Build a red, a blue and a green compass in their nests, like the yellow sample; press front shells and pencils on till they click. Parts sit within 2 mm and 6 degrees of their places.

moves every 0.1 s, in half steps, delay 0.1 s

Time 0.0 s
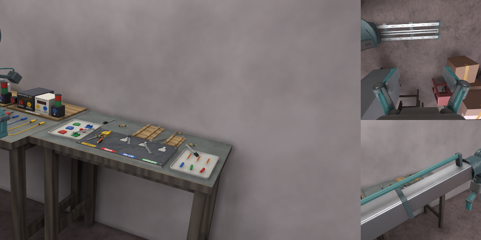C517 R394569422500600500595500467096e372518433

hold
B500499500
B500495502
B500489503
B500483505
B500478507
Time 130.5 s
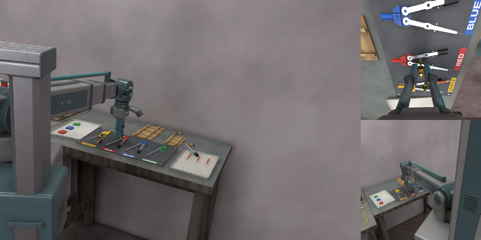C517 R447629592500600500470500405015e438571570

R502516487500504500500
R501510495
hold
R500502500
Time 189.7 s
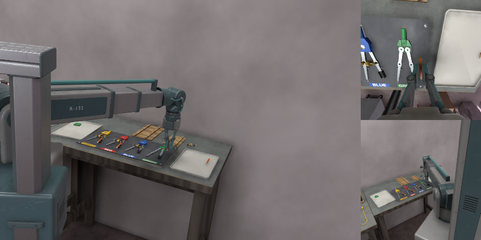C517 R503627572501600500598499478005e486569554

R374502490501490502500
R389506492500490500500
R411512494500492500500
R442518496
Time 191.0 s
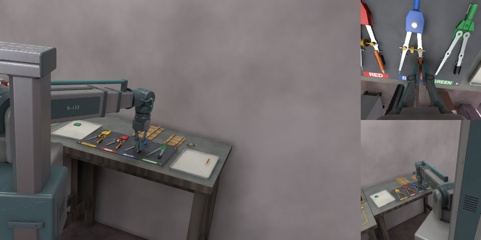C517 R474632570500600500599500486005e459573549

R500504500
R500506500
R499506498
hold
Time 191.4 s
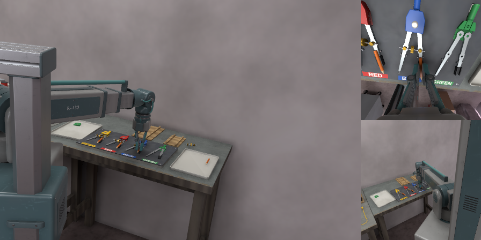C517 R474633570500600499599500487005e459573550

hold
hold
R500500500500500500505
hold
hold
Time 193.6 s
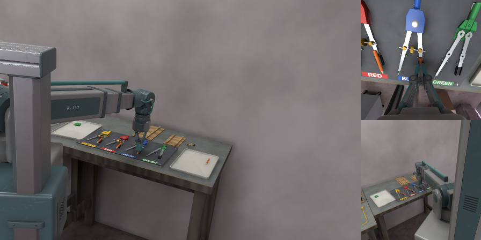C517 R473633569500600499599500487000e459574549

R500522500
R500524500
hold
hold
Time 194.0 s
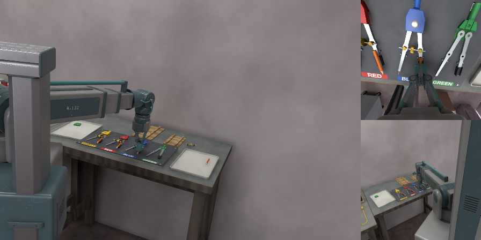C517 R473633569500600500599500487000e459574549

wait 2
R501516502
R500506500
R500496500
R504484502500502500500
R519474512500512500500
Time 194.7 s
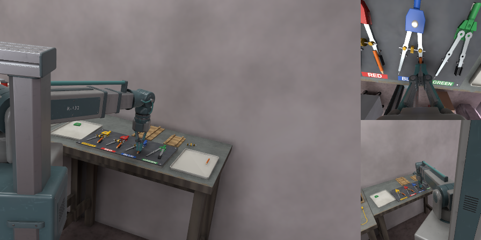C517 R473633569500600500599500487000e459574549

R536466526500524500526
R563476545500540500500
R583488560500554500500
R598496570500564500500
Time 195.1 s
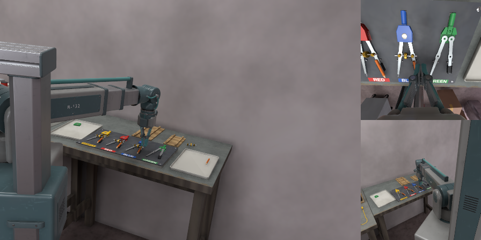C517 R480628574500600500596500471002e464570553

R603500574500568500500
R604500576500568500500
R606500575502570499500
R606500575502570499500
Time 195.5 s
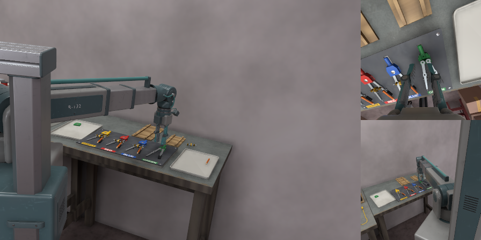C517 R498628587500600499577500437026e480570566

R603500574502570499500
R603500574500568500500
R603500574500568500500
R598502570500564500500
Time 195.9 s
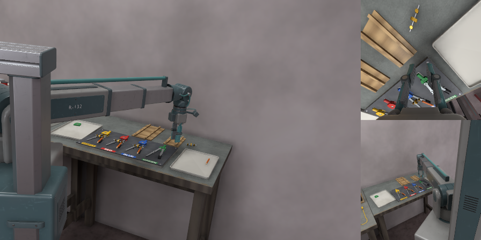C517 R515628600500600500545500411026e497570579

R591506565499560498500
R575514554499550498500
R561524541501540497500
R538528526502526499500
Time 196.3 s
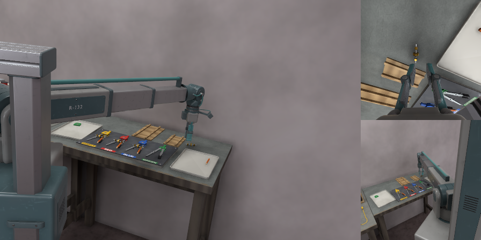C517 R530629610500600499513499401026e513571591

R520526514
R507518505
R501510502
R500506500500500500500
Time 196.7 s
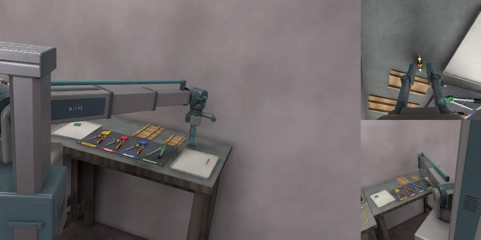C517 R534633613500600500505500400026e517575594

hold
hold
R500500500
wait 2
R501504502
R502510503
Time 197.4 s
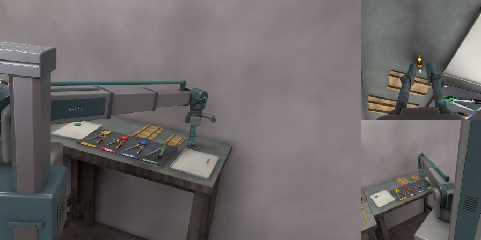C517 R534634613500600500505500400026e517575594

R502516503499498498500
R502520503
R501520502
R500516500
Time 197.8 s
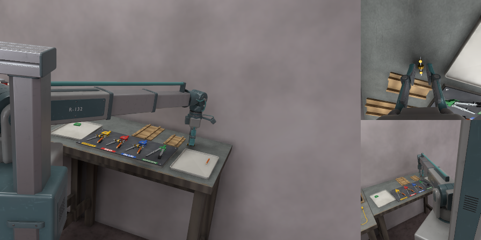C517 R534636614501600500505500400026e517577595

hold
hold
R500500500502500499486
hold
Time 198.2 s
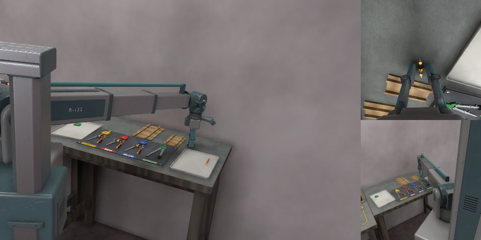C517 R534638613501600500506499400026e517579595

hold
hold
hold
R500500500500500500495
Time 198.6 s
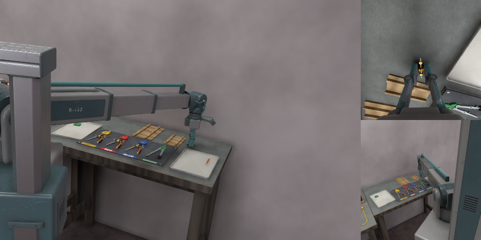C517 R534638613501600500506500400015e517579595

hold
hold
R500494500
R499484498
R490464490500504500500
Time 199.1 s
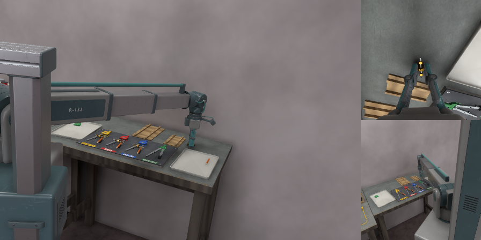C517 R534637613501600500506500400015e517579595

R477448476500508500500
R451450452498514501500
R428464428498520501500
R411480410500524500500
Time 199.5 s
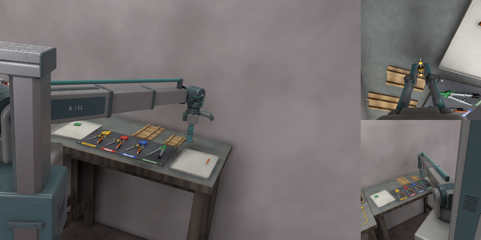C517 R529630609501600500500500400015e514572591

R405492403501526502500
R404498401501526502500
R405500403499526503500
R407500406498526501500
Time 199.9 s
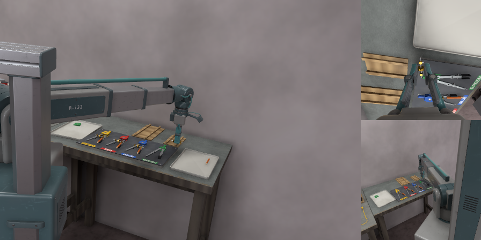C517 R513628592501600500485500401015e499570575

R411500410498524501500
R424506421500522500500
R438510437500518500500
R460516459
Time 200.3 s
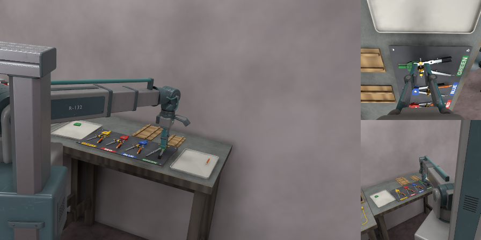C517 R499629577500600500471500404015e484570560

R475520477500506500500
R490518490
hold
hold
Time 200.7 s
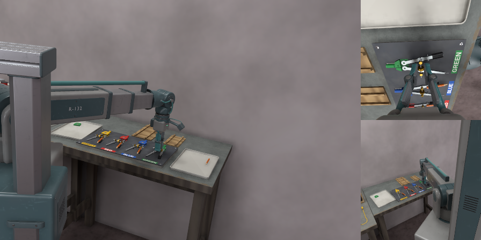C517 R495632573501600500468500405015e478573554

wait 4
R500504500
R500508500502502499500
R500510500
R500508500
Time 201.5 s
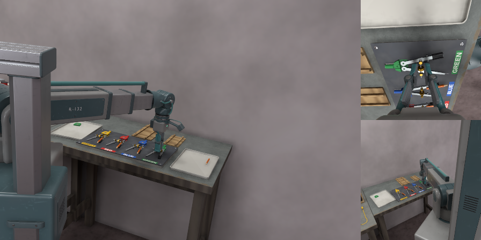C517 R495632573501600500468500405015e478574554

R500506500
R501506502
hold
R500504500
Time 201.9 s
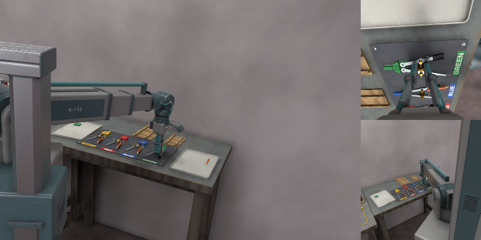C517 R495634573501600501467501406015e478575554

hold
hold
hold
R500500500500500500510
R500500500500500500508
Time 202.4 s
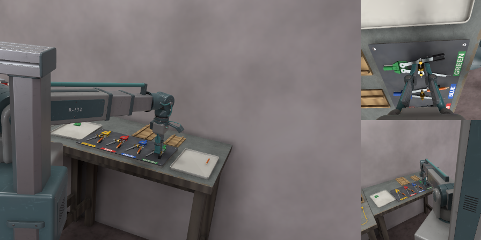C517 R495634573501600501467501406015e478575554

hold
hold
hold
hold
R500492500
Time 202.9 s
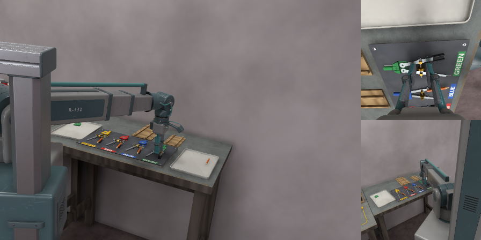C517 R495634573501600501467501406023e478575554

R497484502
R483470510500492500500
R465464520500484500523
R439470535500470500500
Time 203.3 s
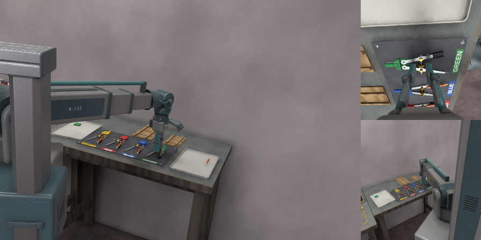C517 R493631574501600501469501405023e477573554

R419484547500462500500
R405494555500456500500
R401498557500454500500
R400500558498454501500
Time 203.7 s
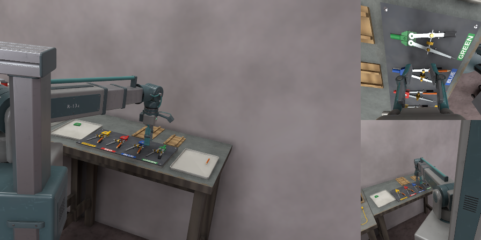C517 R480628582501600501491501400046e467570560

R401500560498452501500
R401500560501452502500
R400500558501452502500
R400500558501454502500
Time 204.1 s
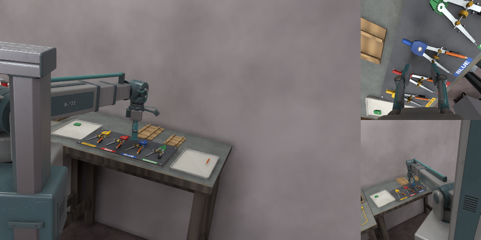C517 R463628592501600501519500402046e453570568

R400500558500454500500
R401500560500454500500
R401500557500452500500
R401500557501452502500
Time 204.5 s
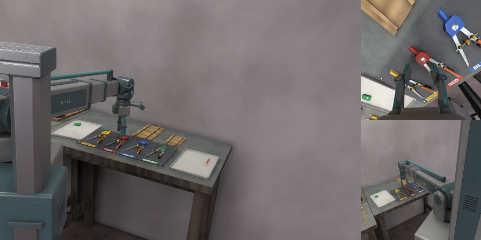C517 R446628602501600501545500411046e438570577

R400500558499452503500
R401500560499454503500
R401500560500454500500
R400500558500454500500
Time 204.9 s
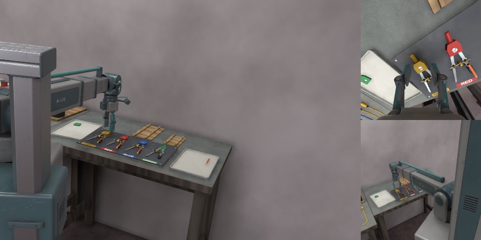C517 R429628612500600500568500427046e425570586

R400500558500452500500
R400500558500452500500
R400502558500454500500
R400500558501454502500
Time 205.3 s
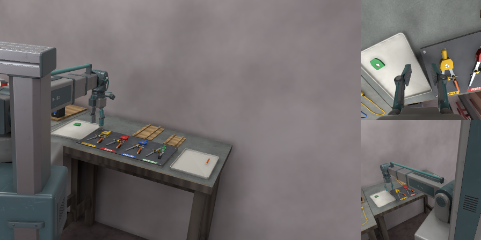C517 R411628622501600500586500449046e410570596

R401500557499454503500
R403502556498454501500
R408508553500456500500
R420518546500462500500
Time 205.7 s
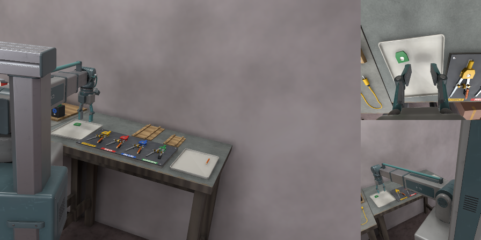C517 R395628632500600500596500473046e396570606

R438530536501470502500
R461534525501482502500
R479532512501490502500
R491522505
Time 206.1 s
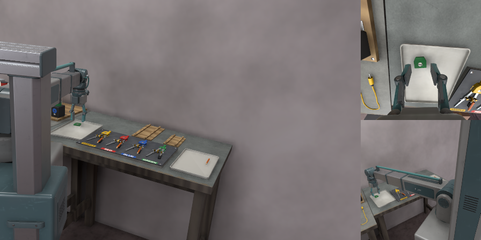C517 R385633638500600500599500490046e386574612

R498514501
R500506500500500500500
hold
hold
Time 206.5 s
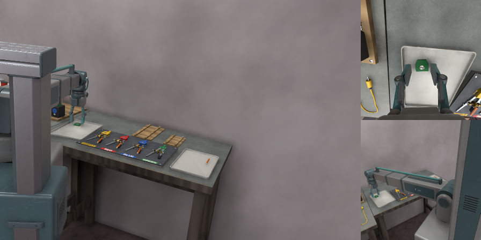C517 R384635638500600500600500491046e385576613

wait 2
R502504499500498500500
R505510497
R504514495
R503516498
R500512500
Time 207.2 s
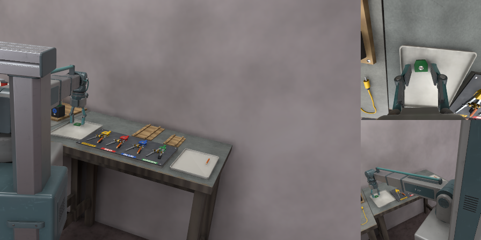C517 R385637637500600500600500492046e385577613

hold
hold
R500500500500500500480
hold
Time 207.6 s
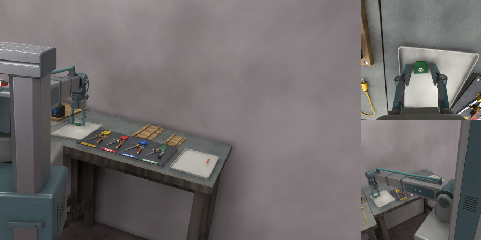C517 R385638637500600500600500492046e386579613

hold
hold
hold
hold
